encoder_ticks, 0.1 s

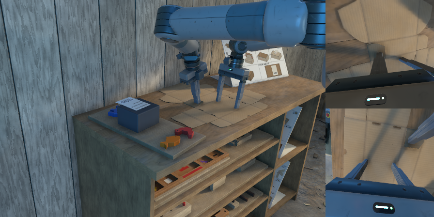R joints 69 23 -89 88 75 -76 -33, 610 -51 16, -2 13 -99, 99 15 0, 91. L joints 83 21 -111 76 97 -52 61, 687 64 23, 4 -26 -97, 15 -95 26, 0. Torso joints 757. Base. Camera -346 960 583, 75 -52 -41, -56 -83 3
2835,2310,1037,3053,2903,1184,1669,91,2997,2289,782,2914,3157,1456,2744,0,757,0,0,2048

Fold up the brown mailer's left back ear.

2826,2309,1034,3044,2901,1193,1659,91,3047,2292,776,2945,3177,1430,2767,0,756,0,0,2048
